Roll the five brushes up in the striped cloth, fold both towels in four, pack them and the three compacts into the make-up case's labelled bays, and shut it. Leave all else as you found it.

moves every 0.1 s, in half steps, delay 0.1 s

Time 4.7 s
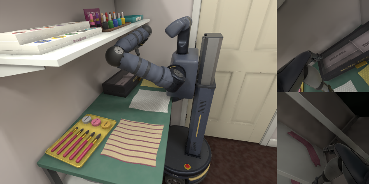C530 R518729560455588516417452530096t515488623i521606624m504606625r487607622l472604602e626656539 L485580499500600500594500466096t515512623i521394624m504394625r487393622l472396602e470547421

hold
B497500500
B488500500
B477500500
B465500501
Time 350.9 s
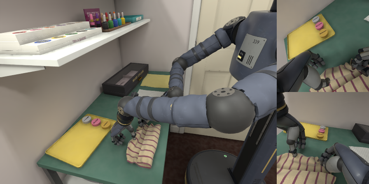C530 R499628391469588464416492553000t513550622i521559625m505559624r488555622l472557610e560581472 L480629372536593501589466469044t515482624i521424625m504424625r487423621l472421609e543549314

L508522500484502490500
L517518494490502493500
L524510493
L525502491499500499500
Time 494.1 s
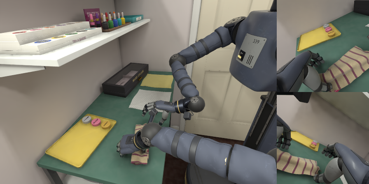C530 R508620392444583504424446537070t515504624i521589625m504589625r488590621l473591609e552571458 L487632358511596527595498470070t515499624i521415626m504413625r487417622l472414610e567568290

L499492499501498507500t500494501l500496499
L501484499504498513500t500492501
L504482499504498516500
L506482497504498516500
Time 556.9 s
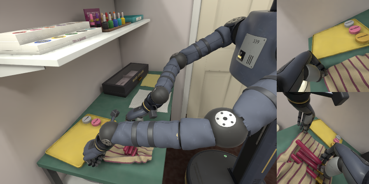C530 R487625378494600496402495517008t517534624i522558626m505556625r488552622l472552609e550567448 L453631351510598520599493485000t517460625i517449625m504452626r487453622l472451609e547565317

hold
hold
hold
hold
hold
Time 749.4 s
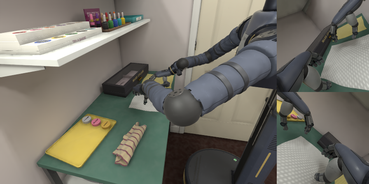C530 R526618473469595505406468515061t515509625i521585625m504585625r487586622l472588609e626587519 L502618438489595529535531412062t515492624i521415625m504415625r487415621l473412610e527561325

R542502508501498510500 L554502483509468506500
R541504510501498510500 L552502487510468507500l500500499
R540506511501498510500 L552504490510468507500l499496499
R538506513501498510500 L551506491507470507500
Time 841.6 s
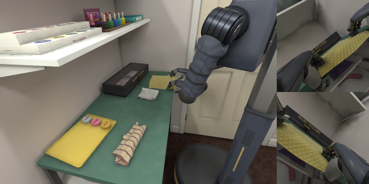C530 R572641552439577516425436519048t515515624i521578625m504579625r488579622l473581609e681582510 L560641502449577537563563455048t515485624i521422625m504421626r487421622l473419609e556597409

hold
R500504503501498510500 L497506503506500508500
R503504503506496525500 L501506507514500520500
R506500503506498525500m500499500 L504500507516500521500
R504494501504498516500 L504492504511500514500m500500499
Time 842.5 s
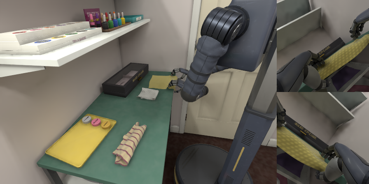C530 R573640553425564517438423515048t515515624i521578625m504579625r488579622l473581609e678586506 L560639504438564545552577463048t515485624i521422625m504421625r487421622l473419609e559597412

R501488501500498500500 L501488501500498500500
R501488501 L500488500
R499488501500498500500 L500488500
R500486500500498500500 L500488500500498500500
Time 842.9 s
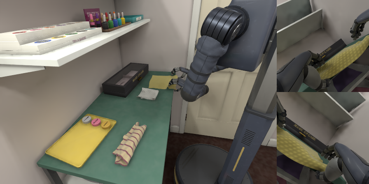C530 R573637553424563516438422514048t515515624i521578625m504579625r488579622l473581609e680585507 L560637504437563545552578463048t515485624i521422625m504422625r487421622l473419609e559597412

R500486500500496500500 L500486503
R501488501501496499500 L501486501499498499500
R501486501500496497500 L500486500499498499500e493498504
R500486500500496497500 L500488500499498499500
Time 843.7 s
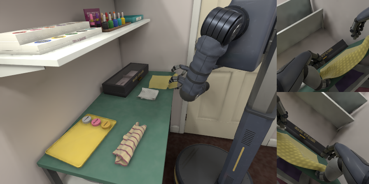C530 R573632553425564513437423511048t515515624i521578625m504579625r488579622l473581609e682581510 L560632505436564543553577464048t515485624i521422625m504422625r487421622l473419609e558596413

hold
hold
R501502499500500503500t500507500i500493500m500494500r500493500l500493500 L503502497t500493500i500507500m500507500r500507500l500506500
R504504499501500507500t500512500i500488500m500488500r500488500l500487500 L504502496501498501500t500488500i500512500m500512500r500513500l500512500
R507506499501500510500i500488500r500487500l500487500 L504504496t500488500i500512500m500512500r500513500
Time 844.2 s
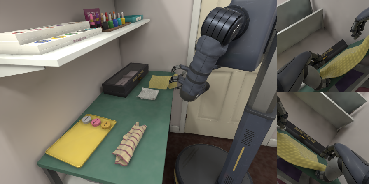C530 R573633553423562513438422510038t515520624i521572625m504573625r488573622l473575609e682582510 L560633504436564542553577464037t515480624i521428625m504427625r487427622l473425609e559597413

R507504499500500508500t500510500i500488500m500488500r500487499l500488500 L504504496501500501500t500489500i500512500m500512500r500513499l500511500
R506504500501500507500t500509500i500495500m500490500r500494499l500495500 L504504496t500490500i500505500m500505500r500506499l500505500
R504506499501500507500t500508500i500495500m500495500r500494500l500495500 L504504496503500503500t500497500i500505500m500505500r500506500l500505500
R506506497501500507500t500503500i500496500m500496500l500497500 L504504496t500497500i500504500m500504500l500505500
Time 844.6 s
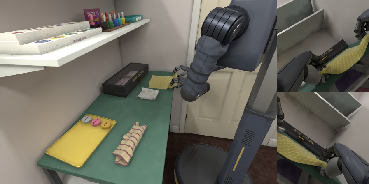C530 R574633553420558514443419510016t515531624i521562625m504561625r488562621l473564609e681583508 L561633503435563543552578465016t515468624i521438625m504437625r487438621l472434609e559597412

R507506499501500507500t500499500i500499500m500499500r500496500l500496500 L504504496t500498499i500503499m500502499r500506500l500508500
R506504500501500507500t501508497i499495498m500496499r500494500l500494500 L503502497t501489497i500506498m500503499
R503504500500500506500t502518494i499491497m500494498 L503502497t500498500i500502500m500501500r500503500l500503500
R501502499501500504500t502520493i499490497l500496500 Lt501493498i500504499m500503499r500503500l500503500
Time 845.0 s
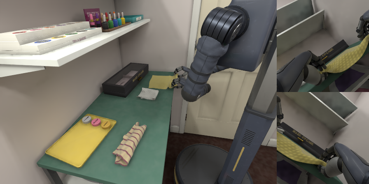C530 R576634553417554514447416509007t516536623i521558624m504558625r488557622l472559609e679585507 L562634503435562543552578466006t515462623i521443624m504441625r487444622l472442609e560597412

R501502499t501513496 L501502499t501490496i499506498m500504498
R503502500500500503500t501507497r500498500l500498500 L501502499t500503501i500498500m500500501r500496500l500496500
R503504500500500503500t500504499i500495499 L503500497i500496501m500498501
R501502501501500504500t500501500i500496499m500499500r500498500l500498500 L500498497t499507503i500496502m500497502
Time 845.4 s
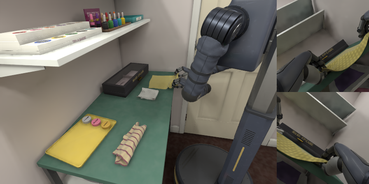C530 R576635553416552514449414509000t516544621i520556624m504554624r488554622l472556609e678586506 L562634502435562543552578466003t515461623i521444624m504443625r487444622l472442609e561597412

R500498500t500498501i500498500m500500501 Lt500503501i500498501m500499500
R499498499500500503500t500497501r500499500
Rt500496502i500499500r500499500l500499500
R500500500
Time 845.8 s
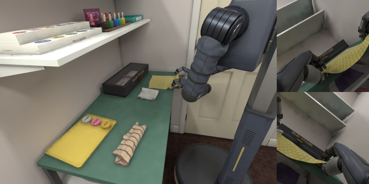C530 R576635553415550515451413508000t515541622i520556625m504554624r488552622l472554609e677586506 L562634502435562543552578466010t515466625i521441625m504441625r487441622l472438609e560597412

Rt500497501r500499500l500499500
Rr500499500l500499500
Rt500496501i500503501m500504501r500507499l501506500
Rr500507500
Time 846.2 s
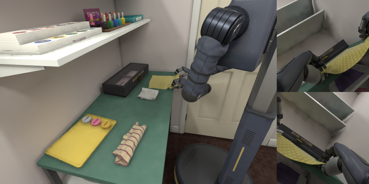C530 R576635553414550515451413508003t515537624i521556625m504555625r488552622l472554609e677586506 L562634502435562543552578466010t515466624i521441625m504441625r487441622l472438609e560597412

Rr500507500
Rm500502500l500504500
hold
Rt500502500i500499500m500499500r500499500l499500500 Lt500498500i500501500m500501500r500501500l500502500
R500500500500500497500t500506500i500493500m500495500r500495500l500495500 Lt500494500i500505500m500505500r500506500l500506500
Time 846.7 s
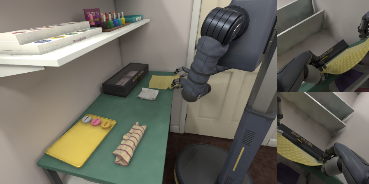C530 R576635553414550515451413508008t515535625i521558626m504559625r488559622l473561609e677586506 L562634502435562543552578466010t515466624i521441625m504441625r487441622l472438609e560597412

R501500499499500493500l500495500 L500502503
R500500497499500490500t500506500i500492499m500494500r500495500l500495500 L500502506t500495500i500506500m500505500r500506500l501506500
R500498494499500490500t500506500i500493498m500494500r500495500l500495500 L500500506t500495500i500506500m500505500r500506500l501506500
R500498497499500493500t500507499m500494500r500495500l500495500 L501500504t500494500i500506499m500505500r500506500l500506500
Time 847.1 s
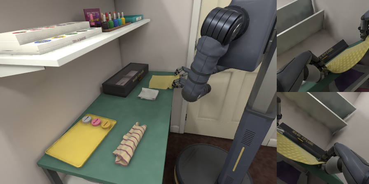C530 R576635552417554514447416509000t515539625i521553626m504553626r488553622l472555609e680585506 L562634503435562543552578466000t515461625i521445626m504446625r487447622l472445610e561597413

R501500499499500496500t500508499i500494498m500494499r500495500l500495500 Lt500492499i500508498m500506500r500505500l500505500
R500500500500500497500t501510496i500493497m501497498r500496500l500496500 Lt500495498i500505498m500502499
R500498500500500497500t502520492i499488495m501495496 Lt501484494i499510496m501505497
R499498499500500497500t504531487i498482492m501491495 Lt502473490i498515494m501507496
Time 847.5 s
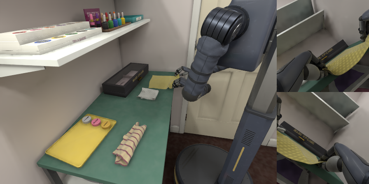C530 R576635552419557514444418510000t514540626i522552626m504550626r488548622l472550609e681584507 L562634503435562543552578466000t515463626i522449626m504449626r487453622l472451610e561597413

R499498499499500496500t504532487i497482492 Lt503466486i498516493m501508496
hold
hold
hold
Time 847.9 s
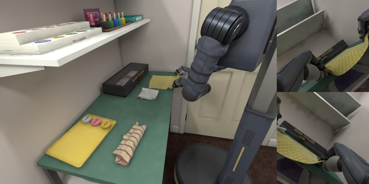C530 R576635552420559514442419510000t514544625i522552626m503550626r488547622l472549609e682583507 L562634503435562543552578466000t514462626i520449626m504451625r487453622l472451610e561597413

R493490501500502497500 L492490500499500499500
R484478501500502494500 L484478499497500497500
R476464499499504493500 L476466499496500493500
R473456496497504492500 L472458497494500492500e459496487
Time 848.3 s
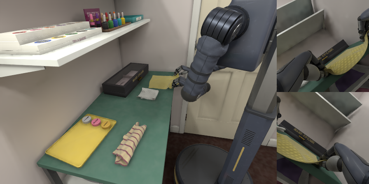C530 R575633552422560514441420511000t514544625i523551626m503550626r488547622l472549609e682583508 L561632503435563543552578465000t514462626i520449626m504451625r487453622l472451610e559597412

R473452496499506490500 L472454497496500493500
R473454496500506492500 L472454497497502494500
R475454494499506493500 L470454496497502494500
R475452492499506493500 L472454494496502496500
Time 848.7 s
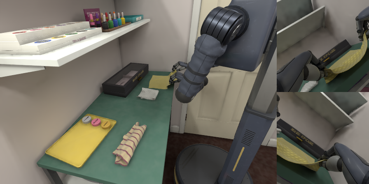C530 R568622552427566517435425515000t514544625i523551626m503550626r488547622l472549609e685579510 L554622503440569541557573462000t514462626i520449626m504451625r487453622l472451610e549596408

R476452490499508493500 L473454493497504497500
R477454492499508493500 L473454493497506497500e459490487
R480458492497506494500 L476458493499506499500e460490489
R483462492499506496500 L479464493499506499500e469490489
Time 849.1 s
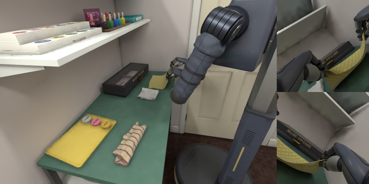C530 R564614550431570519433428519000t514545625i523551626m503550626r488547622l472549609e686578512 L549614501443571541558570458000t514462626i520449626m504451625r487453622l472451610e543595406

R487472493500506497500 L484472496e479494490
R491480494 L489480497501502499500
R497490497500502500500 L494490497
hold
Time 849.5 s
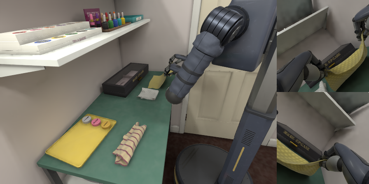C530 R561607549433572521432430522000t514545625i523551626m503550626r488547622l472549609e685578512 L546607501445572542557570456000t514462626i520449626m504451625r487453622l472451610e538593404

L500500500
hold
R499498499 L500498500
R494488497499502499500 L492488497499502499500
R490474496 L482474493497504497500
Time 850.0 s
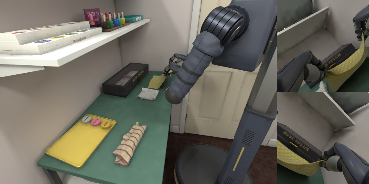C530 R561607549434572522432430522000t514545625i523551626m503550626r488547622l472549609e685578512 L546607500445572543557569456000t514462626i520449626m504451625r487453622l472451610e537593403

R486460492499504496500 L472460492497506497500
R483450489499508496500 L465452490497508497500
R483448486499510496500 L463450492497510497500
R484452485499510496500 L462452493497512497500e449474483
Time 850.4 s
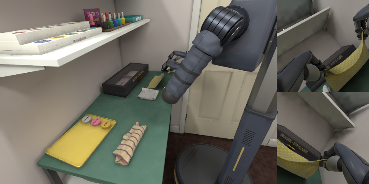C530 R559599547436573523431432525000t514545625i523551626m503550626r488547622l472549609e684578514 L540599499448574543556568453000t514462626i520449626m504451625r487453622l472451610e532591401

R487456482500510497500 L463456495499512499500e449470483
R490462482500512497500 L465460499499512499500
R491466480500512497500 L466466503499514499500
R493468479499514499500 L465468507499516499500
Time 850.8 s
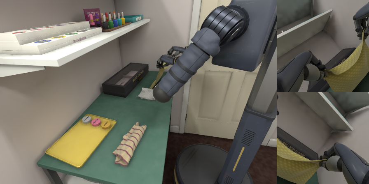C530 R556589543441575528432434532000t514545625i523551626m503550626r488547622l472549609e679582512 L532589498454575547552566446000t514462626i520449626m504451625r487453622l472451610e520584396

R498470476499516499500 L463470509499518499500
R503472472499516499500 L462472510500520500500
R507472470501518499500 L460474509500524500500
R508474469500520500500e474530463 L460474509500524500500
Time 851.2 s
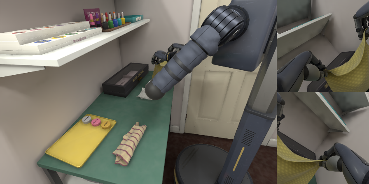C530 R556584539444576533435435539000t514545625i523551626m503550626r488547622l472549609e676586507 L525584500460576551546565439000t514462626i520449626m504451625r487453622l472451610e513578393

R510478467500520500500e473528459 L463476509500526500500e452444469
R510482467499518499500 L472478511500526500500e435412483
R507486473499516499500 L485482513501522499500e422376507
R504492482501512499500 L484490507500514497500e427356523
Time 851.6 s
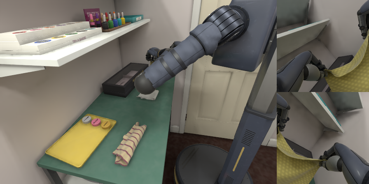C530 R558579532449576540441435548000t514545625i523552626m503550626r488547622l472549609e670592498 L518579503470576558534565432000t514462626i520449626m504451625r487453622l472451610e501564387

R504496487501508499500 L479498499499510499500e449378514
R506496486500508500500 L479496499497510500500e473420502
R504494479500510500500 L484494501497514500500e487452493
R501494470500514500500 L483494503499518499500e493468482
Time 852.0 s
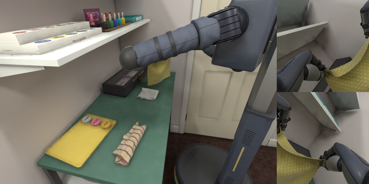C530 R559577529453577544444436552000t514545625i523552626m503550626r488547622l472549609e666595492 L515577504476576560528565429000t514462626i520450625m504451625r487453622l472451610e490540390

R501496465500518500500 L482496504500522500500e496478476
R501498462500520500500e466518446 L482496507500522500500
R500498460500518500500e467512465 L483496511500524500500
R500496460500518500500e470506482 L487496516500524500500e496478496
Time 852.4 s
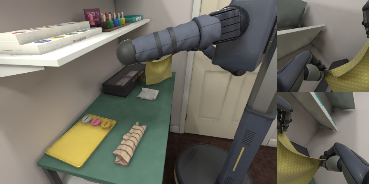C530 R560577522459576549451436559000t514545625i523552626m503550626r488547622l472549609e660599482 L511577505485577562517564425000t514462626i520450625m504451625r487453622l472451610e489535386

R500498460499518499500e469502489 L490498518500524500500e496476504
R498500459499518499500e465502490 L492498520500522500500e496482510
R496500456500518500500e462504490 L490498518500522500500e499490510
R496498453500518500500e459504485 L493498518500524500500e499500510
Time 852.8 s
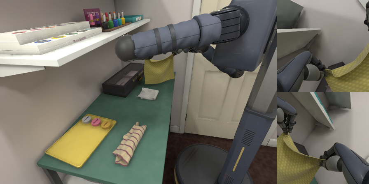C530 R560576514466577554459436565000t514545625i523552626m503550626r488547622l472549609e654600479 L509576509496577564504564423000t514462626i520450625m504451625r487453622l472451610e488531387

R497498455500518500500e462502470 L496498518501522499500e501514510
R496498459500516500500 L500498517501520499500
R497500466500512500500 L501500513500516500500
R497500475500508500500 L501500510500512500500
